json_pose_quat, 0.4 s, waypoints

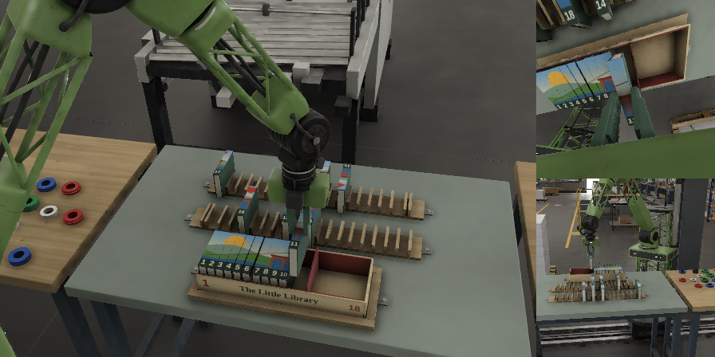R 733 -137 161, -5 -4 -100, 59 -81 0, 18. Base. Camera 199 -758 933, 48 64 -61, 77 -63 -6
{"arm": {"position": [0.733, -0.137, 0.161], "rotation": [0.012, 0.951, 0.308, -0.033], "gripper": 0.018}, "base": [0.000, 0.000, 0.000]}

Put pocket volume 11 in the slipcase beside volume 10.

{"arm": {"position": [0.735, -0.134, 0.134], "rotation": [0.011, 0.951, 0.308, -0.032], "gripper": 0.009}}
